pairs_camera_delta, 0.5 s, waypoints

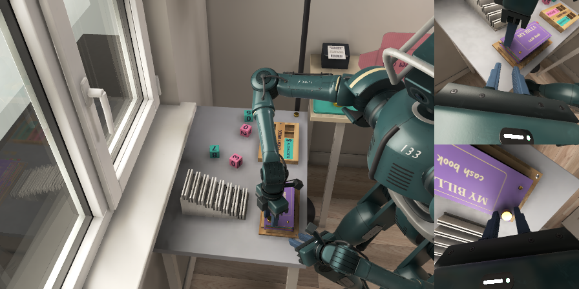R 172 237 1386, 5 74 68, 49 57 -66, 31. L 239 284 1287, -40 -5 92, 85 -38 35, 25. Base. Camera 1161, -5 -73 -68

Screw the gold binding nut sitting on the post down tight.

R: rotation rx=-1.8 ry=-28.3 rz=-25.7 grip=-20 | L: position x=+0 y=+0 z=-1 | base forward=+0 left=+0 turn_left=+0.0
